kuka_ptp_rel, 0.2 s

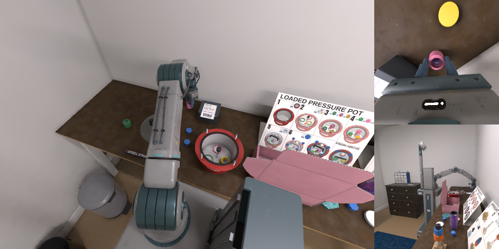R joints 71 63 -10 62 12 54 44, 228 -660 43, 2 0 -100, 80 -60 2, 39. Torso joints 537. Base. Head -68 50. Camera -47 55 767, 24 -58 -78, -93 -37 -1

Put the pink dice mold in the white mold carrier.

PTP_REL {A1 0.29, A2 -5.57, A3 0.06, A4 4.73, A5 -0.57, A6 0.40, A7 -2.63}
GRIP(29.8)
